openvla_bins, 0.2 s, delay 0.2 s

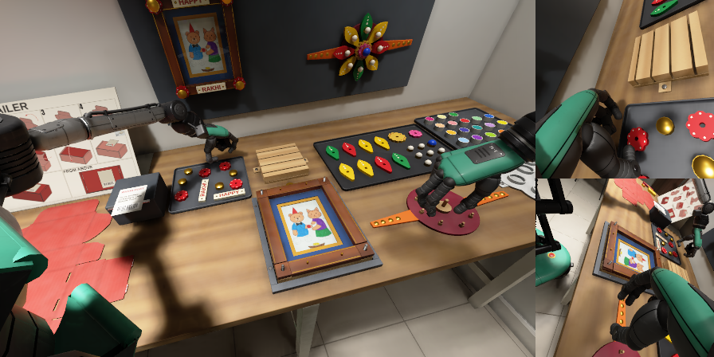R 339 56 439, 7 74 67, -99 -2 12, 35, tips 15 22 124, 24 72 125, 7 72 125, -10 40 66, -21 39 60. L -142 -68 744, 7 74 67, -71 51 -48, 26, tips 16 -18 107, 16 -75 108, 6 -44 74, -10 -40 66, -21 -39 60. Base. Head 30 35. Camera 482, -7 -74 -67

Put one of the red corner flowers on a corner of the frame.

128 128 128 128 128 128 94 128 128 128 128 128 128 128 128 128 128 128 128 128 128 128 129 138 137 128 125 125 69 128 128 128 128 128 128 128 128 128 128 128 128 128 128 128 128 128 128 128 128
